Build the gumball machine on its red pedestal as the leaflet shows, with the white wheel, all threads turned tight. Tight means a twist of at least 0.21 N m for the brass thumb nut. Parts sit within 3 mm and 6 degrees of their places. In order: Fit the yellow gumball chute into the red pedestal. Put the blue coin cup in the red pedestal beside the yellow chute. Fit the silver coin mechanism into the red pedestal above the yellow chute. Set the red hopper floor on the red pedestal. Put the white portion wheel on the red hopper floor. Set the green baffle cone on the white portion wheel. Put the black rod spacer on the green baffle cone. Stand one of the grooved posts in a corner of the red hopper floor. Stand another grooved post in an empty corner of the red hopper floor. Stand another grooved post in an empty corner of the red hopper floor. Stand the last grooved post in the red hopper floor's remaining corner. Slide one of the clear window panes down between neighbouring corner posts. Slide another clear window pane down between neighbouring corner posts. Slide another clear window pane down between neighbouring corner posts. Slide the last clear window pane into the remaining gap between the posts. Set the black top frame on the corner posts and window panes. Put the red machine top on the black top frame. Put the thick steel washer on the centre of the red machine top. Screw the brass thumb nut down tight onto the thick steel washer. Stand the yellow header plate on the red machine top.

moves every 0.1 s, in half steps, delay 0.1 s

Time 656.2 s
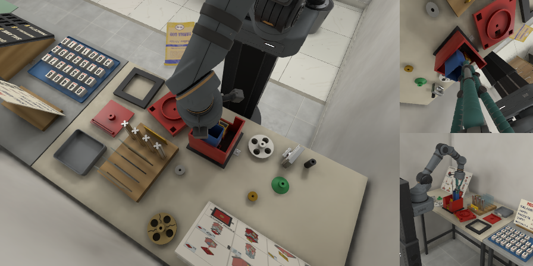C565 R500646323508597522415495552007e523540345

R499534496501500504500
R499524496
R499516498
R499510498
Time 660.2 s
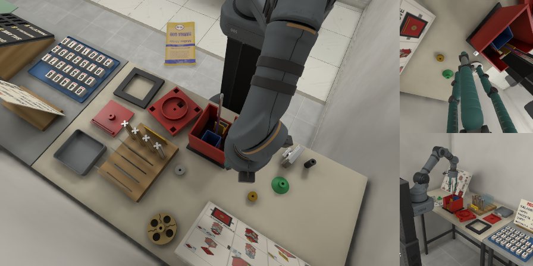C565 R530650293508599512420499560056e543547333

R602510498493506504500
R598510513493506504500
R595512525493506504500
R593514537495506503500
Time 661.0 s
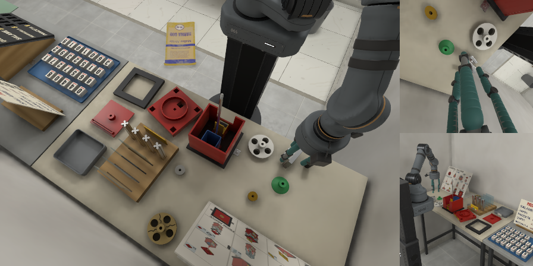C565 R571656304501600502426500567056e573541347

R526530526498502501500
R508526509
R500512500
R500502500
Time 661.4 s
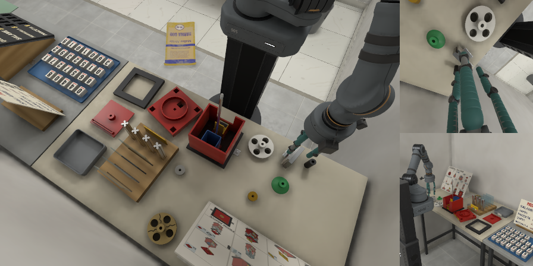C565 R576662309500600500427500569056e577542347

hold
hold
hold
hold
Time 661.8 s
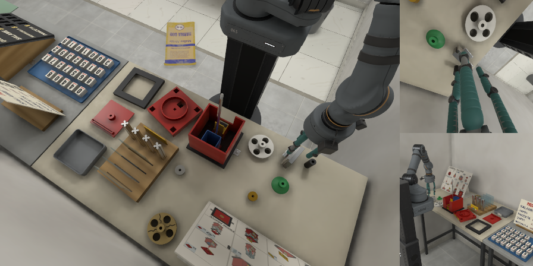C565 R576662309500600500427500569056e577542347

hold
R496510499500506500500
R492524498500510500500
R493536496500508500500
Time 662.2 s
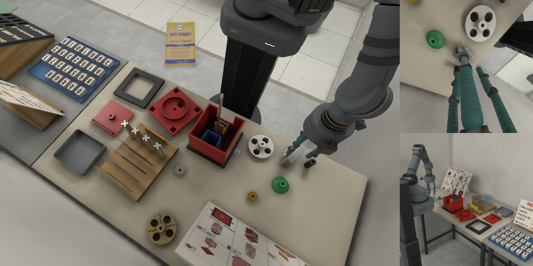C565 R576663309500600500429500571056e576544346

R497542497
R500538500
R500528500500500500500
R500514500
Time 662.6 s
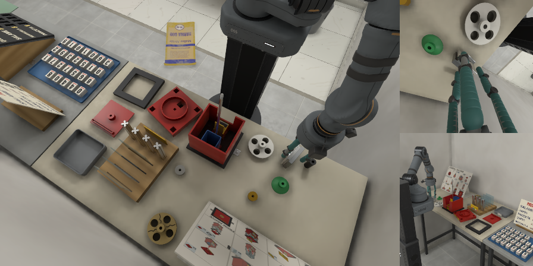C565 R575672308500600500431500572056e576549341

R500504500
hold
R500500500500500500460
R500500500500500500460
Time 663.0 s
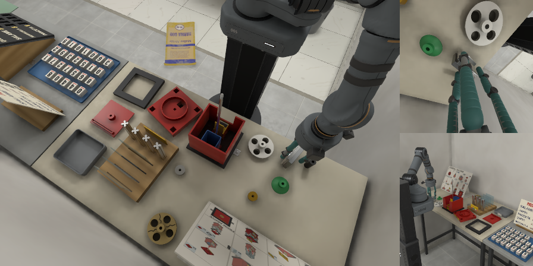C565 R575673308500600500431500572055e576549341

R500500500500500500460
R500500500500500500460
R500500500500500500460
hold
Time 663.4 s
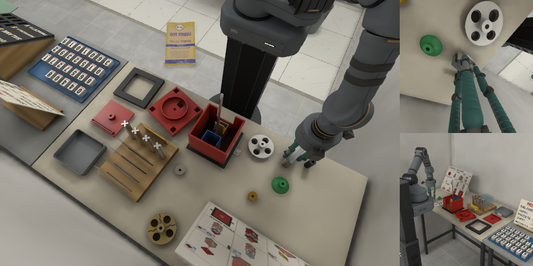C565 R575673308500600500431500572038e576549341

hold
hold
hold
hold
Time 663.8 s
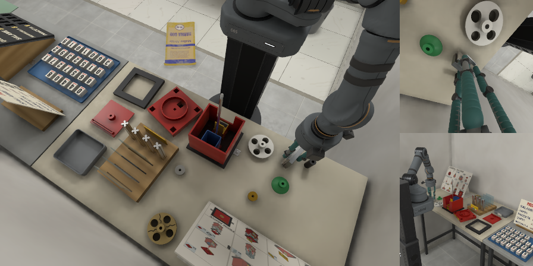C565 R575673308500600500431500572037e576549341

R499478502500504500500
R498454506500510500500
R493434519499524502500
R483424537499536504500
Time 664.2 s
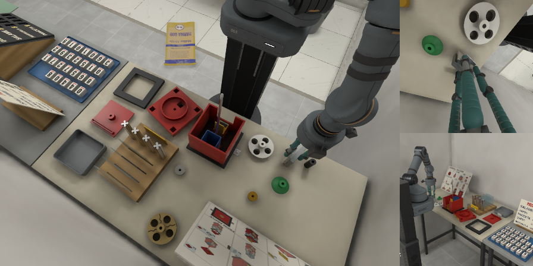C565 R575666309500600500436500576036e576543347

R472426554496544505500
R460436568496548505500
R451446571497548503500
R442456571499546504500
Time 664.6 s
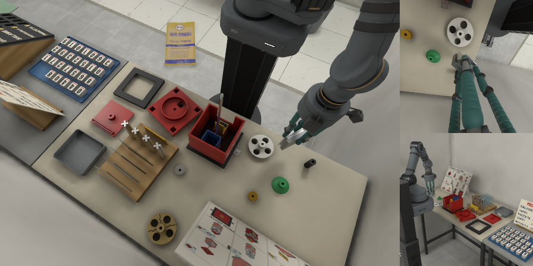C565 R568651322497600497465502594036e574531365

R431462566499548504500
R425466560497548503500
R419470552497548503500
R413474544497548503500
